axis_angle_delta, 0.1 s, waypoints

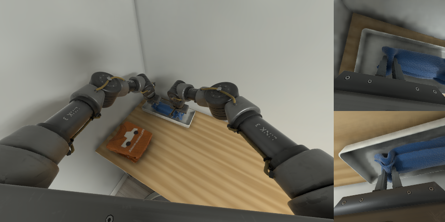R 671 -42 55, 36 -14 -92, 37 93 0, 13. L 741 142 56, 36 -14 -92, -36 -93 0, 15. Base. Head 5 50. Camera 127 7 707, 64 5 -77, 9 -100 0

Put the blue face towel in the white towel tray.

right position: 0.0 0.0 -1.8; rotation: -0.16 -0.54 -0.83 0.2; gripper: 1.0
left position: 0.0 0.0 -1.8; rotation: 0.16 0.92 0.36 0.4; gripper: 1.0
head: 0.7 -0.2
